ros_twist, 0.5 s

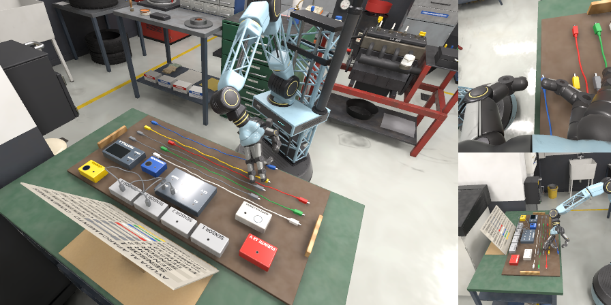R 538 445 64, -44 58 -68, 88 43 -21, 23, tips 0 -25 158, 30 124 157, 0 22 161, -30 123 158. Base. Camera 1082 889 704, -44 -58 -68, -83 56 5

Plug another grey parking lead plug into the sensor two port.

twist: {linear: {x: -0.056, y: 0.020, z: -0.002}, angular: {x: 0.00, y: 0.00, z: 0.00}}
gripper: {position: 0.023}
thumb: {thumb_x: 0.000, thumb_y: 0.000, thumb_z: 0.000}
index: {index_x: 0.000, index_y: 0.000, index_z: 0.000}
middle: {middle_x: 0.000, middle_y: 0.000, middle_z: 0.000}
ring: {ring_x: 0.000, ring_y: 0.002, ring_z: -0.002}
cmd_vel: {linear: {x: 0.000, y: 0.000}, angular: {z: 0.000}}
